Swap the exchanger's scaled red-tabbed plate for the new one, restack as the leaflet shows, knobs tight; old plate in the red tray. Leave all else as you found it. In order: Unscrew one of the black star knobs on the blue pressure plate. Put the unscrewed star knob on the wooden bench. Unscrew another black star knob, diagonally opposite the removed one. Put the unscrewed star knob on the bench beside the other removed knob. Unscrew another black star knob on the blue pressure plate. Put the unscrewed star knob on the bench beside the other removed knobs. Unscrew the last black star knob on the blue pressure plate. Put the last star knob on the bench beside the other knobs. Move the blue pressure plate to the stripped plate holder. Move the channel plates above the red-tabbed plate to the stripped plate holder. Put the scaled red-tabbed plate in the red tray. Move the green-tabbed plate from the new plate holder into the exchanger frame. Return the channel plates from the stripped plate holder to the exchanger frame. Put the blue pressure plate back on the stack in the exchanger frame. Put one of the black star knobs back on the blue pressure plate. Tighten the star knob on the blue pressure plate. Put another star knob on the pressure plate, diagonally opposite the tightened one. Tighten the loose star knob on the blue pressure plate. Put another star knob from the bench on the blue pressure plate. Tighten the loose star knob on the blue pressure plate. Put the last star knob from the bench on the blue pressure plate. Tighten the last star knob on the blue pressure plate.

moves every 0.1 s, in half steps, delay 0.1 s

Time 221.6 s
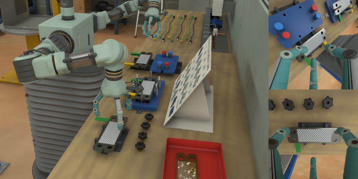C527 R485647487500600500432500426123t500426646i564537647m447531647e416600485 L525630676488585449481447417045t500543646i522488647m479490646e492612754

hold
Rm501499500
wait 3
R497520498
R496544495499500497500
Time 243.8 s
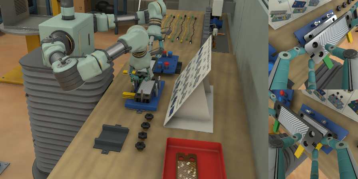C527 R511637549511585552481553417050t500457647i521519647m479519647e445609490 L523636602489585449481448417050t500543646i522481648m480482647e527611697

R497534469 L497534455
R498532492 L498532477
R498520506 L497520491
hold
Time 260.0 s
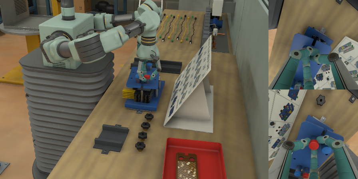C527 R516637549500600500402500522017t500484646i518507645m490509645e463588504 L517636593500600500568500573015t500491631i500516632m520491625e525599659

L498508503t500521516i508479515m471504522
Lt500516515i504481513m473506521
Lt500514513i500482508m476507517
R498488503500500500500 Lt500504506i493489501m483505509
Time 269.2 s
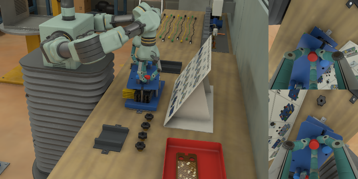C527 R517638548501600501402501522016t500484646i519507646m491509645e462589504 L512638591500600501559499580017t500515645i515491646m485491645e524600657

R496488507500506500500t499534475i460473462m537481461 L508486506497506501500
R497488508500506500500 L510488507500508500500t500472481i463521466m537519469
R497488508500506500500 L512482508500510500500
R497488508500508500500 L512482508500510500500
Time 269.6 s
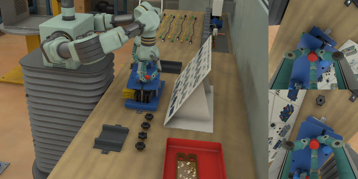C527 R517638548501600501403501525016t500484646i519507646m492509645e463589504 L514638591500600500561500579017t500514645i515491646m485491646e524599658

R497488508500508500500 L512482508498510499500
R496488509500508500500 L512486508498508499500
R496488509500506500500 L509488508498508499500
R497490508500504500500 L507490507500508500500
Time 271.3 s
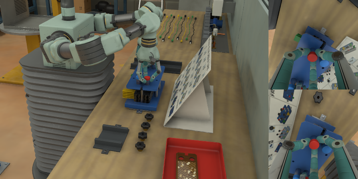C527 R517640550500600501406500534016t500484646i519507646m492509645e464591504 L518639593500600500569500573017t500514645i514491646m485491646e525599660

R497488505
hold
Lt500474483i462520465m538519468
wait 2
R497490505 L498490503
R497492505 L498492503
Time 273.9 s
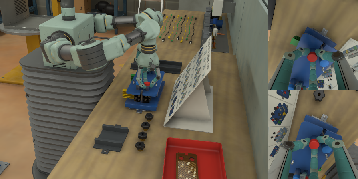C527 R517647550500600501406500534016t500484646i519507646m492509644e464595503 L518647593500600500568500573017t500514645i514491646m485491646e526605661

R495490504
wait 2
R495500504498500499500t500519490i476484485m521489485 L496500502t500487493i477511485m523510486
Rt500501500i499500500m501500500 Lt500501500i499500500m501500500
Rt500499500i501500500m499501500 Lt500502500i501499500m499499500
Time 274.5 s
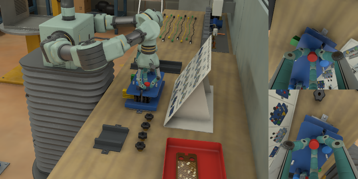C527 R517647550501600500406501534017t500483646i519507646m491509645e464595503 L518647593500600500568500573017t500515645i515491646m484491646e526605661

R498500503t500498500i502501500m498502500 Lt500502500i502499500m498499500
Rt500498499i502502500m497502500 Lt500502500i503498500m498498500
R499498502t500493499i505505499m490505500 L499498502t500508500i507496500m494496500
R497484501t500488499i507507499m487505501 L498486503t500513501i509495500m491495500
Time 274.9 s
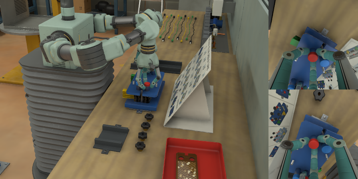C527 R517647550501600500406501534023t500480647i522508647m489510645e465595503 L518647593500600500569500573023t500518645i517490646m482489646e526605661

R497466498t500491500i504505500m488504501 L498472503t500510501m494497500
R498440484500498500500i501503500 L498456503
R498424463500496500500t500500501m496501501 L498446506
R501434426500492500500 L497434515500504500500i501500500
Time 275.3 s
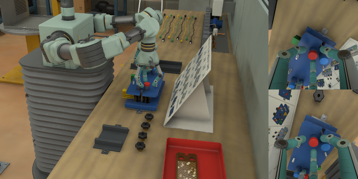C527 R517642549501600500406501533044t500470646i527515646m476515646e463591503 L518643593500600500569500573043t500529646i525485646m475485646e525601661

R502460393500488500500 L496424528500506500500
R502502374500486500500m499500500 L495426550500512500500e497456537
R502536374500486500500 L495438569500518500500e501466556
R502574396499488502500 L494460585500522500500e505480575
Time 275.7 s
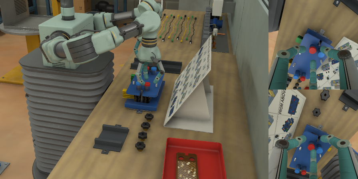C527 R517636532501600501404501527044t500470647i526515646m474515647e454590498 L517632598500600500571500570043t500529647i526485646m475485646e525593666

R502596422497490501500 L494478595500526500500e505488585
R501598455 L491490600500526500500
R498584477 L493496601500526500500
R497552493 L491498600500526500500
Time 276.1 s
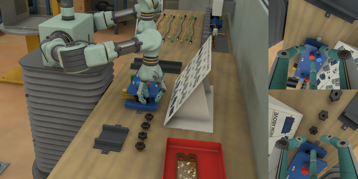C527 R518651519500600500402500522044t500470647i526515646m474515647e451598494 L517628613500600499581500559043t500529647i526485646m475485646e526592681

R498526499 L491498600502526501500
L491498600502526501500
L491498600502526501500
L493498601500526500500
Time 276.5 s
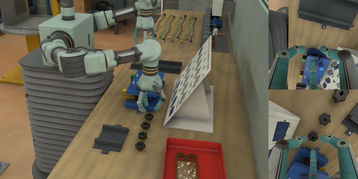C527 R518657518501600500402500522044t500470647i526515646m474515647e451600494 L516628629500600500588500547043t500529647i526485646m475485646e524592697

L492498598500526500500
L492498591500524500500
L492498577500520500500
L494498552
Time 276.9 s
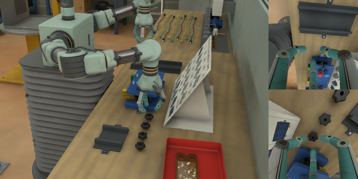C527 R518656518501600500402501522044t500470647i526515646m474515647e451600494 L515628644500600499594500534043t500529647i526485646m475485646e520592712

hold
hold
hold
hold
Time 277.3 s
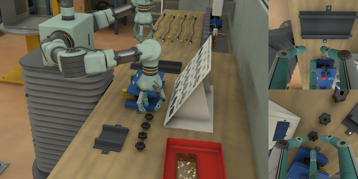C527 R518656518501600500402501522044t500470647i526515646m474515647e451600494 L514628649500600499595500530043t500529647i526485646m475485646e519592715

hold
R498496503
R498494506 L499500502
hold
L500502500500502500500
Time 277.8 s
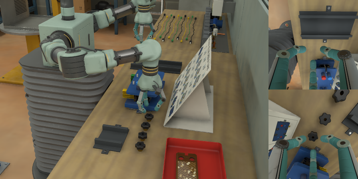C527 R518656519501600500402501522044t500470647i526515646m474515647e451600494 L514628649500600499595500530043t500529647i526485646m475485646e519592715

hold
hold
hold
R500514500
R502528497
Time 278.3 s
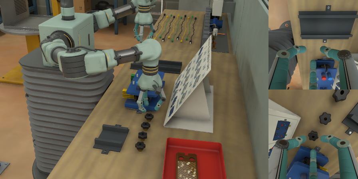C527 R518656519501600500402501522044t500470647i526515646m474515647e451600494 L515629648500600500596500529043t500529647i526485646m475485646e519593715

R502538497
R499536497
R497532501
R496526502 L496496502
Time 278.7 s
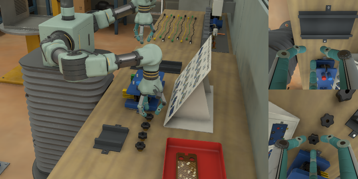C527 R518662518500600500402500522044t500470647i526515646m474515647e452604494 L515629648500600500596500529043t500529647i526485646m475485646e519593715

R499518502
hold
hold
hold
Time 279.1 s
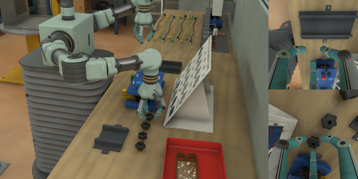C527 R518665518501600500402501522044t500470647i526515646m474515647e452605493 L514629649500600500596500529043t500529647i526485646m475485646e519593715

hold
Rt500505500i496498500m504497500
hold
Rt500505500m504498500
Rt500505500i496498500m504498500
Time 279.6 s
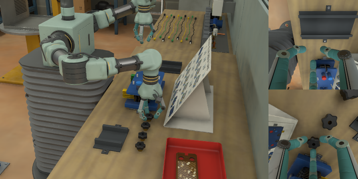C527 R518665518501600500402501522036t500475647i523513646m478513647e452605493 L514629649500600500596500529043t500529647i526485646m475485646e519592715

Rt500505500m504498500
R496496502500502500500t500505500i496498500m504498500
Rt500503499i497498499m503498499
R496496502t500507496i491494496m509495495
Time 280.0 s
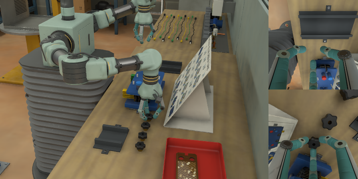C527 R518665518501600500403500522032t500478647i522513647m479512647e452605493 L514629649500600500596500529043t500529647i526485646m475485646e519592715

R499484502t500512494i485491492m515491492
R499466502500498500500t500513494i483490492m516490492
R498436506500490500500i484491492
R495410511500478500500
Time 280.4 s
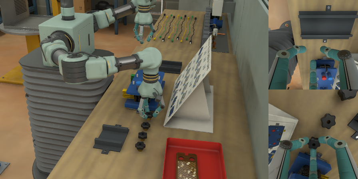C527 R518663518500600500402500522029t500479646i521512646m481511646e452604493 L514629648500600500596500529043t500529647i526485646m475485646e519593715

R492390523500452500500
R486382536500424500500
R482394548500396500500
R479412556499380502500
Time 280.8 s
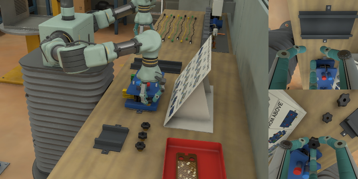C527 R517644523501600500401501486029t500479646i521512646m481511646e451592496 L514629649500600500596500529043t500529647i526485646m475485646e519592715

R477436559499370502500
R478450562500366500500
R476464561500366500500
R477472559500366500500
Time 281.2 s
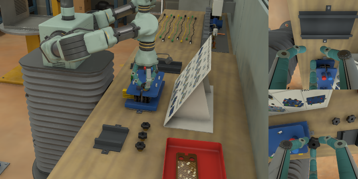C527 R513635533500600500436500423029t500479646i521512646m481511646e452585499 L514629649500600500596500529043t500529647i526485646m475485646e519592715

R477480559500366500500
R477486559500366500500
R476490561500366500500
R476494561500366500500
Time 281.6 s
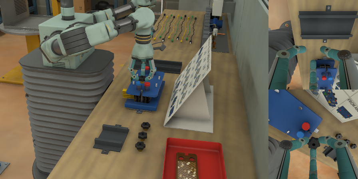C527 R510633542500600500507500400029t500479646i521512646m481511646e453581501 L514629649500600500596500529043t500529647i526485646m475485646e519593715

R476496561500368500500
R477498559502368501500
R479498560502368501500
R479496560502366501500
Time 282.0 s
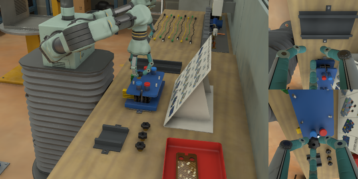C527 R507632552500600500573500431029t500479646i521512646m481511646e455578504 L514629649500600500596500529043t500529647i526485646m475485646e519593715

R478496562500366500500
R477500559501370498500
R478512550501388498500
R484524538500412500500
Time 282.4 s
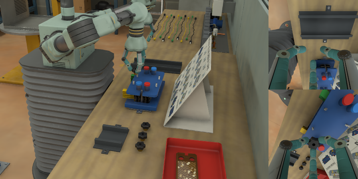C527 R503633561500600500600500498029t500479646i521512646m481511646e458576507 L514629649500600499596500529043t500529647i526485646m475485646e519592715

R490522522500446500500
R495514511
hold
hold
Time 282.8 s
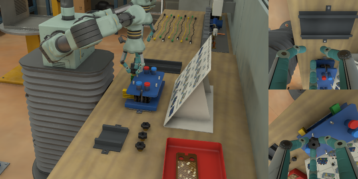C527 R502636564500600500598500521029t500479646i521512646m481511646e460578508 L514629649500600500596500529043t500529647i526485646m475485646e519593715

L497498501
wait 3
R498498499
hold
hold
R497508498
R493520496
R493530496
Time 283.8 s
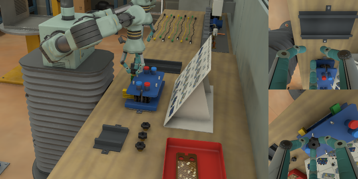C527 R502637564500600500598500521029t500479646i521512646m481511646e460578507 L514629649500600499596500529043t500529647i526485646m475485646e519593715

R495532497i485490493m516492493
R498526499
R497518501
R497514501
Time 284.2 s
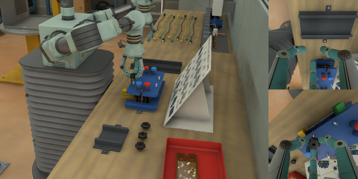C527 R502641563500600500598500521029t500479646i521511646m481511646e461581506 L514629649500600500596500529043t500529647i526485646m475485646e519593715

R497512501
R497512501
R499512502
hold
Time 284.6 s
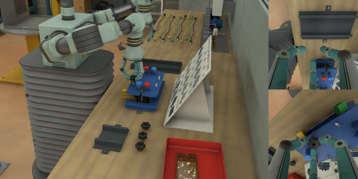C527 R502644563500600500598500521029t500479646i521511646m481512646e461583506 L514629649500600499596500529043t500529647i526485646m475485646e519593715

R497504501i484492492m514491492
hold
hold
R497500501499524502500t500516493i479489489m518488490
R497500501500550500500t500525486i468483479m529481479
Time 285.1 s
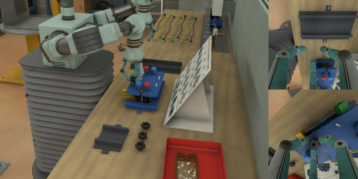C527 R502645563500600500598500521029t500479646i521512646m481512646e461583506 L514629649500600499596500529043t500529647i526485646m475485646e519593715

R499500502500590500500t500531481i462479471m535478471
R499500502500618500500m536478471e506506502
R499498502500638500500i463479471
R499498502500646500500
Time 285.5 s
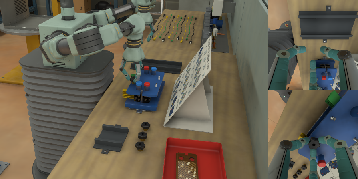C527 R502645564500600500596500472027t500480646i520512645m482511645e462584506 L514629649500600499596500529043t500529647i526485646m475485646e519593715

R500498500500648500500
R500500500500650500500
R500500500500650500500
R500498500498650499500
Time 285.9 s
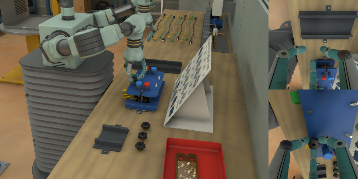C527 R502645564500600500544500410027t500480646i521511645m482511645e463586505 L514629649500600499596500529043t500529647i526485646m475485646e519593715

R499498497498650499500
R499500497498648499500
R499500497500650500500
R498500496500648500500
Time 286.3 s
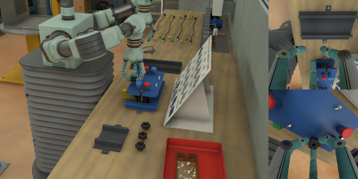C527 R502645564500600500473500404027t500480646i520511645m482511645e464588505 L514629649500600499596500529043t500529647i526485646m475485646e519593715

R497500498500650500500
R497500498500650500500
R497500498500650500500
R495500497500650500500
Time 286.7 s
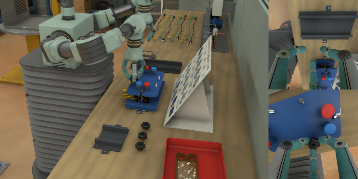C527 R502646564500600500406500465027t500480646i520511645m482511645e465592504 L515629649500600499596500529043t500529647i526485646m475485646e519593715

R495500497499648502500
R494500498499648502500
R494500498501648503500
R494498498500650500500
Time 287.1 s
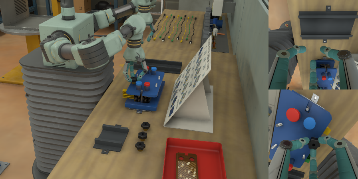C527 R503646564500600500411500546027t500480646i520511645m481511645e466596504 L515629649500600499596500529043t500529647i526485646m475485646e519593715

R493500500500650500500
R494500501500650500500
R494500501502648501500
R494500501502648501500
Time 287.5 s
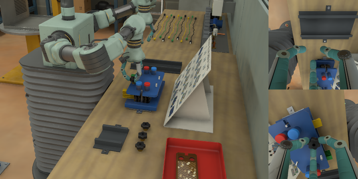C527 R502646564501600500476500597027t500480646i520511645m481511645e468600504 L514629649500600499596500529043t500529647i526485646m475485646e519593715

R494500501502648501500
R496500502499642502500
R496500502499602502500i463480471m535477471
R496498502500558500500
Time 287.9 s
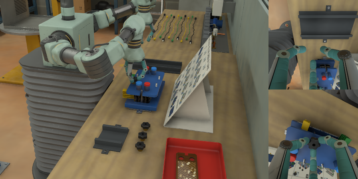C527 R502646563500600500554500584027t500480646i520512645m481511645e469605504 L514629649500600500596500529043t500529647i526485646m475485646e519593715

R496498502500520500500
hold
hold
R498494503t500524487i470483480m529483480
